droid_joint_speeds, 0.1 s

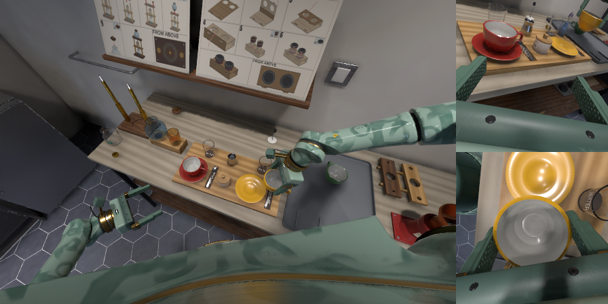R joints 79 56 -123 113 -122 45 -31, 330 -227 145, 3 28 -96, 99 -12 0, 83. L joints -8 31 -11 77 143 -72 93, 344 216 119, 41 -89 -19, -89 -43 12, 110. Torso joints 548. Base. Camera 89 -13 725, 56 -10 -82, -17 -98 0

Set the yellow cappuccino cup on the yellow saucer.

[-0.04, -0.74, -0.05, -0.55, 0.51, -0.06, -0.89, 0.32, 0.00, 0.00, 0.00, 0.01, 0.00, 0.00, 0.00, 0.00, -0.001, 0.000, 0.000, 0.00]
